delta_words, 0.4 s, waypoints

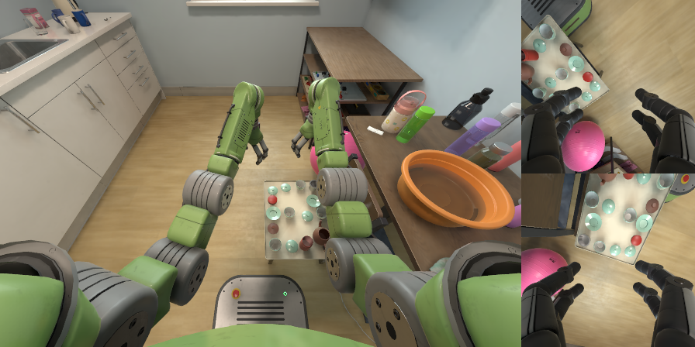R 198 538 529, 0 100 0, -94 0 -35, 78, tips 18 -47 147, 18 47 147, -18 47 147, -18 -47 147. L -38 539 501, 0 100 0, -79 0 62, 77, tips 18 46 147, 18 -46 147, -18 -46 147, -18 46 147. Base. Head 0 53. Camera 1343, 0 80 60, 100 0 0

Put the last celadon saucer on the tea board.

R right 50 down 131 near 37 cw 6 close 1t500500500i500500500m500500500r500500500 L right 51 down 129 near 56 cw 25 open 1t500500500i500499500m500499500r500500500 B500500500
